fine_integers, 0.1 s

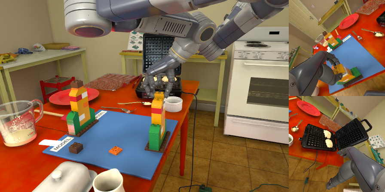R 398 -503 238, 0 0 -100, 100 -1 0, 96, tips 15 -12 123, 21 106 124, 4 106 125, -13 107 122, -28 104 102. L 355 56 180, 0 1 -100, -94 -35 -1, 25, tips 15 -27 124, 24 -67 125, 6 -67 125, -10 -43 56, -22 -42 51. Base. Camera -2 584 414, 58 -73 -35, -79 -62 -2
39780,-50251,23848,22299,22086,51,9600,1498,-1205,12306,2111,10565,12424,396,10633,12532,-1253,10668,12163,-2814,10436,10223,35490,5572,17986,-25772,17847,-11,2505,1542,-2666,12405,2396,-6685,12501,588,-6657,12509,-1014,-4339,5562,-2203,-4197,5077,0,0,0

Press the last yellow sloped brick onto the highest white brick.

39754,-50234,23872,22302,22092,57,9600,1492,-1200,12307,2112,10562,12425,393,10631,12533,-1256,10666,12164,-2816,10434,10224,35507,5560,17853,-25768,17866,44,1018,2042,-6701,10462,2070,-4536,11707,513,-4525,11567,-1045,-4281,5566,-2146,-4153,5118,1,2,0
